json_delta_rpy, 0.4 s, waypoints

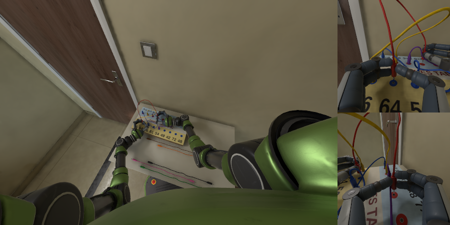R 594 -22 76, 72 69 -6, 69 -72 7, 4, tips 0 -11 127, 12 10 130, -12 11 131. L 567 95 76, 90 -44 -1, -44 -89 -8, 5, tips 0 11 128, 12 -10 130, -12 -10 130. Base. Camera 101 -15 877, 52 -12 -84, -22 -98 0

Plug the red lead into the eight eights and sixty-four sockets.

{"right": {"position": {"x": -0.4, "y": 0.2, "z": -7.1}, "grip": 0.00, "thumb": {"thumb_x": 0.0, "thumb_y": 6.5, "thumb_z": -3.6}, "index": {"index_x": 0.0, "index_y": -5.4, "index_z": -2.8}, "middle": {"middle_x": 0.0, "middle_y": -6.7, "middle_z": -3.7}}, "left": {"position": {"x": -1.0, "y": 0.4, "z": -8.1}, "grip": 0.00, "thumb": {"thumb_x": 0.0, "thumb_y": -7.1, "thumb_z": -3.9}, "index": {"index_x": 0.0, "index_y": 6.8, "index_z": -3.8}, "middle": {"middle_x": 0.0, "middle_y": 6.1, "middle_z": -3.3}}}
